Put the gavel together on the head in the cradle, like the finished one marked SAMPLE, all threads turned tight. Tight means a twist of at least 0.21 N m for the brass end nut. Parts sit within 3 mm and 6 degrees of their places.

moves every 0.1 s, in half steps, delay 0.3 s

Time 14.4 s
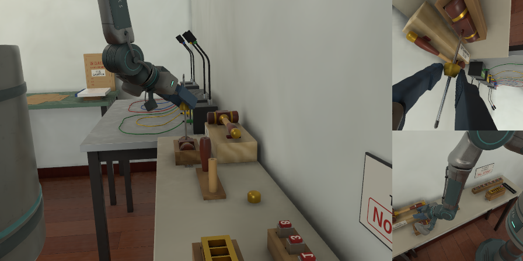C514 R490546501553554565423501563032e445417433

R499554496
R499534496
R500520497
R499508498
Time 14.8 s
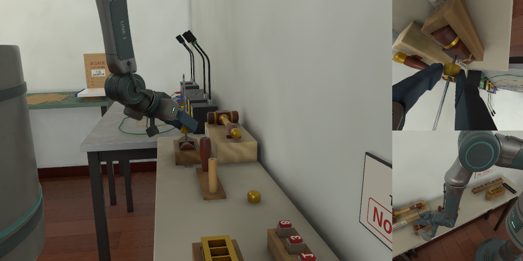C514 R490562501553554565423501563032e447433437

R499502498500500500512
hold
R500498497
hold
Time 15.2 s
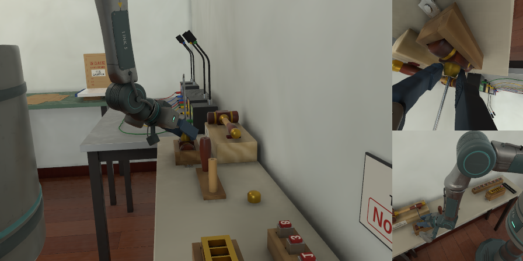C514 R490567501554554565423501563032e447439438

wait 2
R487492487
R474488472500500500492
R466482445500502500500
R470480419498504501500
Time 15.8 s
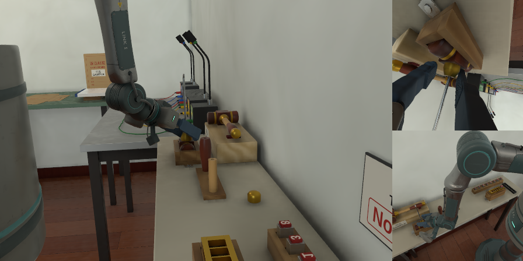C514 R490567501553554565423501563044e447439438

R488482398498508504500
R506488386497512505500
R518492381495514504500
R521492382494516505500
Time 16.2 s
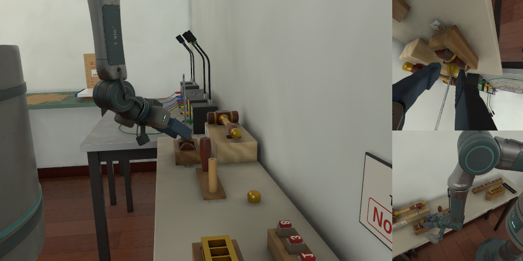C514 R484564491554555564423501564036e445434438

R526492383494518506500
R528494382494520506500
R527498381493520507500
R528500384495518506500
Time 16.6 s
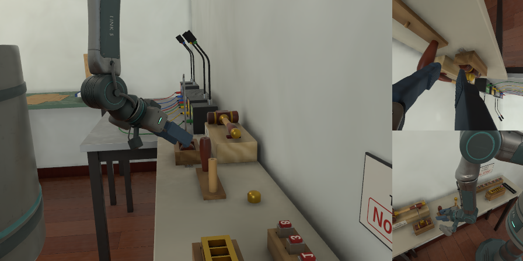C514 R487562467557559557429500571036e452429434

R528502387496516505500
R525504396498512503500
R519504421498508503500
R511502445
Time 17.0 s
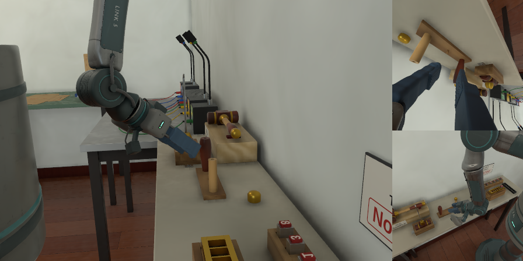C514 R492562444561564547439500579036e463427427

R504500472
R499500490500502500500
hold
hold
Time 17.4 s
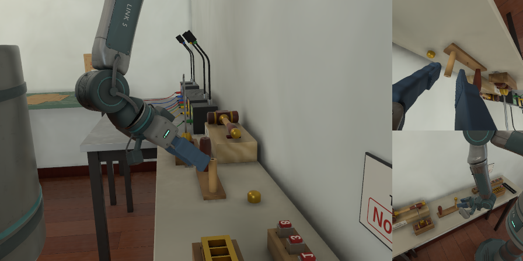C514 R497563427562566542444499583036e474429418

hold
hold
R507504504
R517514511498500499500
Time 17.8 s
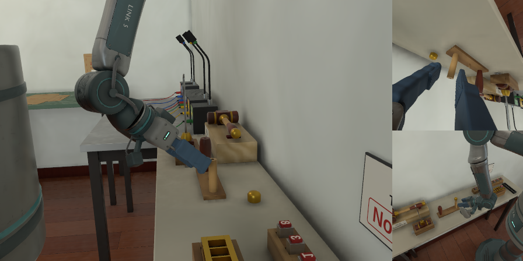C514 R497563425562566542445499583036e475429417

R529526518
R534530522
R531526518
R524516511
R516510505
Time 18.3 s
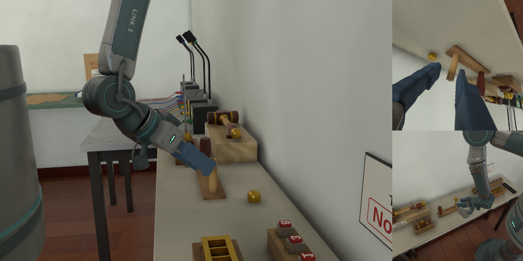C514 R500566428562566541445500583036e476431417

R511506502
R504504500
hold
hold
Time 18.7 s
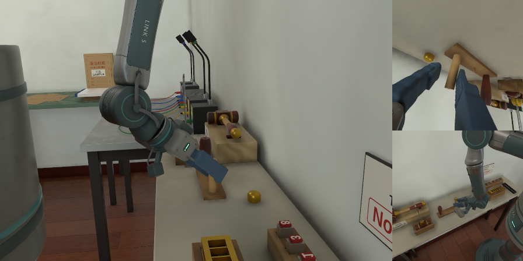C514 R506571431562566541445500583036e478435416

R498496499500500500476
hold
hold
hold
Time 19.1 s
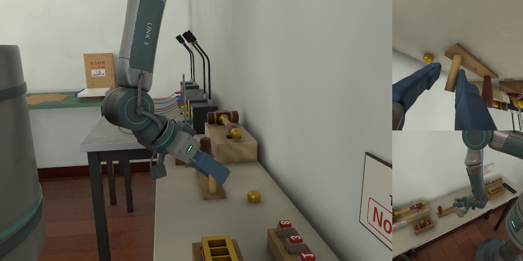C514 R507572431562566541445500583036e479435416

hold
hold
R497498498500500500494
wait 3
R497482501
R497464501
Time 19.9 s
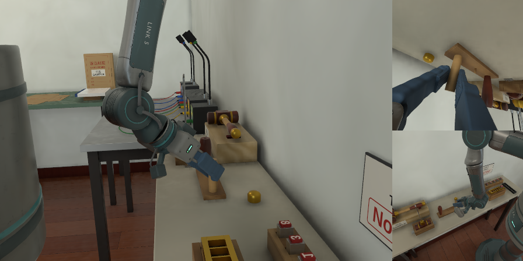C514 R507572431562566541445500583017e479435416

R496442507
R492428519499498497500
R487422542499496497500
R481424562500494500500
R478426575500492500500
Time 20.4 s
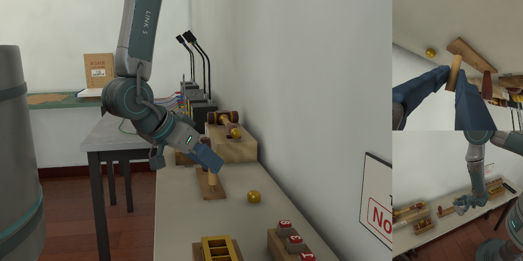C514 R507566431562567541445500583018e478429415

R478426577500490500500
R478426578500490500500
R478426579500488500500
R476428580502486501500
